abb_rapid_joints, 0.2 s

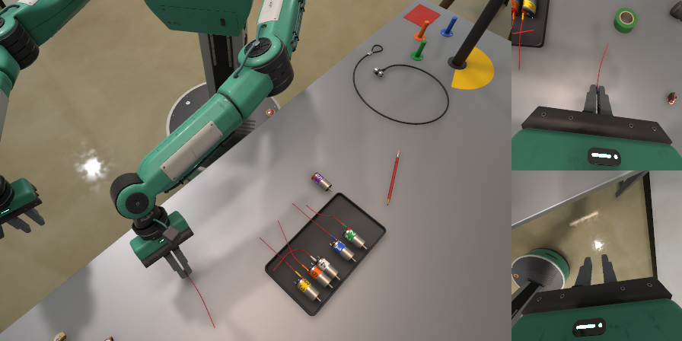R joints 89 19 -82 42 84 -93 -21, 814 -232 81, 2 1 -100, 69 -72 1, 20. L joints 95 2 -111 42 -106 78 -89, 858 124 61, 39 42 -82, 73 -68 0, 4. Torso joints 509. Camera 1028 307 814, -50 -8 -86, -15 99 0
T_ROB_R: MoveAbsJ [89.2,18.8,-82.1,42.1,83.9,-92.7,-20.9], vmax, fine, tool0;
T_ROB_R: g_MoveTo 19.9;
T_ROB_L: MoveAbsJ [94.8,1.8,-111.2,41.5,-106.2,78.2,-88.7], vmax, fine, tool0;
T_ROB_L: g_MoveTo 4.1;
Set_torso [509.0];

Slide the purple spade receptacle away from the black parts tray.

T_ROB_R: MoveAbsJ [89.2,18.8,-82.1,42.0,83.9,-92.7,-20.9], vmax, fine, tool0;
T_ROB_L: MoveAbsJ [98.8,5.3,-110.8,55.1,-105.8,83.0,-80.7], vmax, fine, tool0;
T_ROB_L: g_MoveTo 0.0;
